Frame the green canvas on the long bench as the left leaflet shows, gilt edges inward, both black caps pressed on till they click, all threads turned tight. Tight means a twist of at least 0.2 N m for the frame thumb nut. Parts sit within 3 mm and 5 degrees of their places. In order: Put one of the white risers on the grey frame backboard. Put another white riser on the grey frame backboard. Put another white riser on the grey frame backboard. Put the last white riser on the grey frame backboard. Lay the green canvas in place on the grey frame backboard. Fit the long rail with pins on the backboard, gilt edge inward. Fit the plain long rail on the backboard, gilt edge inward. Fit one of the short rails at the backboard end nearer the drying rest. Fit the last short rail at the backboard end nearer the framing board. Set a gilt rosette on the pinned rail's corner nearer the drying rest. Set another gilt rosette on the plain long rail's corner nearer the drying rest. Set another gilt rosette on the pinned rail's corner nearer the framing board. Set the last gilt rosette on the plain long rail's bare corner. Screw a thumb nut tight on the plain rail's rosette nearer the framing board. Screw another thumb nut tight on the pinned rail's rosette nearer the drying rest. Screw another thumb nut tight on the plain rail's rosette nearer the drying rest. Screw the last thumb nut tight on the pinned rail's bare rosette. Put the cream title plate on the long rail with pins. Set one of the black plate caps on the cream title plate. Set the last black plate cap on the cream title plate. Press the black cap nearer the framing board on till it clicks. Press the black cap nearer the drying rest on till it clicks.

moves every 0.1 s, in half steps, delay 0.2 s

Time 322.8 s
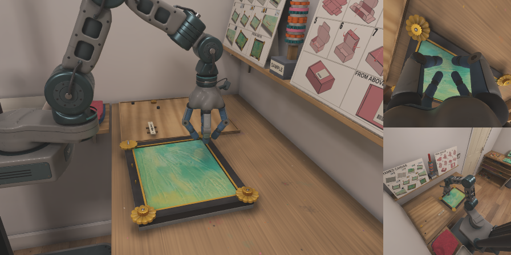C526 R510606462500600500516500401036t500472657i528500657m500528657r472500658e452502444

R451500599501438503500
R451500599500438500500
R452500602500438500500e489502540
R450500601502438501500
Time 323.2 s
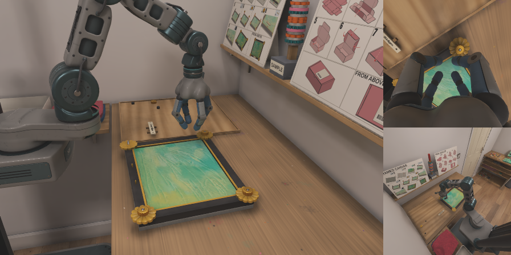C526 R500606483500600500558500419036t500472657i528500657m500528657r472500658e448501452

R451500599502438501500
R450502601500438500500
R452500602500438500500
R453500600500438500500
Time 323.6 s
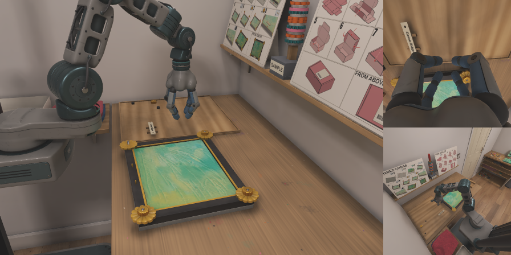C526 R490606504500600500588500453036t500472657i528500657m500528657r472500658e446502462

R451500599502438501500
R450500601502438501500
R451500599500438500500
R453500600500438500500
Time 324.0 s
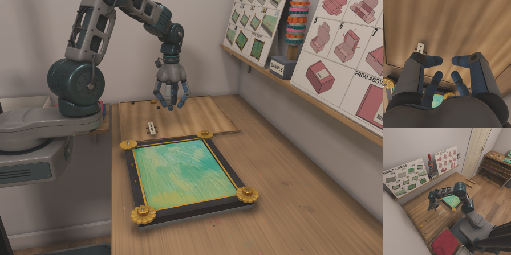C526 R480606526500600500600500496036t500472657i528500657m500528657r472500658e444505474

R450500601500438500500
R450500601500438500500
R451500599502440501500
R453500600502440501500
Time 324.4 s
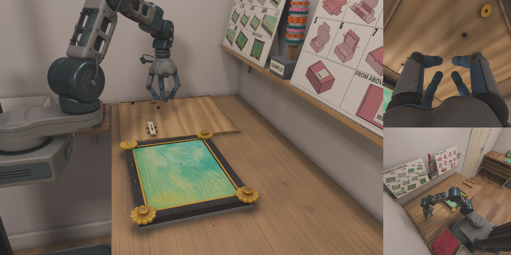C526 R470606547500600499591500541036t500472657i528500657m500528657r472500658e441509489

R453502600501438498500
R452506597501440498500
R459524580502450501500
R471542560502462501500
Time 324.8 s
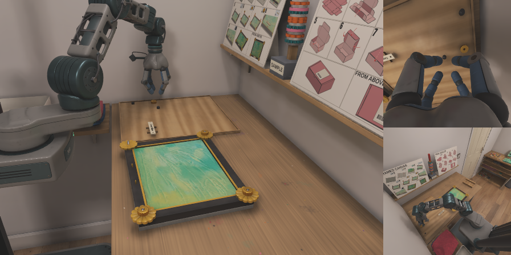C526 R461606565500600499569500573036t500472657i528500657m500528657r472500658e438515500

R486548533501478498500
R495542513501492498500
R499524502
R501510498
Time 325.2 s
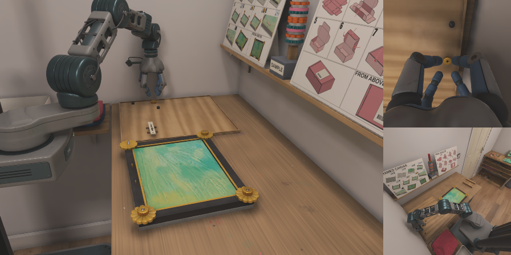C526 R456614576500600499550501587036t500472657i528500657m500528657r472500658e435523512

hold
hold
hold
R501514498
R503530499
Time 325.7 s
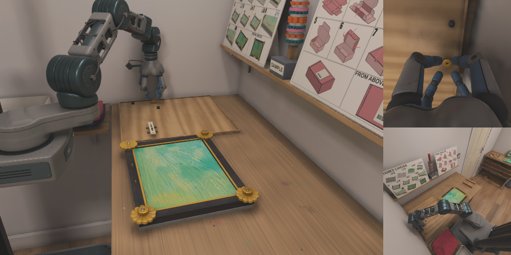C526 R456616576500600500550500587036t500472657i528500657m500528657r472500658e435525513

R503536499
R502530501502500501500
R498516499
hold
